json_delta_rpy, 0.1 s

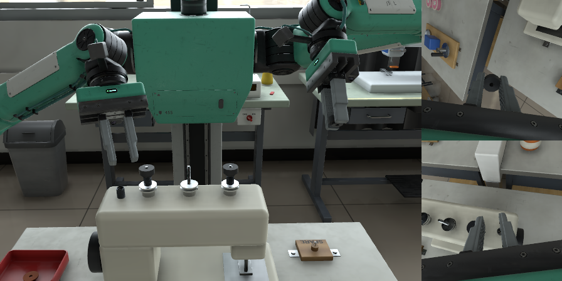R 617 -112 308, 67 24 -71, 34 -94 0, 24. L 587 241 354, 67 -1 -74, -74 -13 -66, 23. Base. Camera 1195 15 576, -92 2 -39, 3 100 0

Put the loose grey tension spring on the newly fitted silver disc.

{"right": {"position": {"x": 0.2, "y": -2.2, "z": -11.1}}, "left": {"grip": 0.11}}
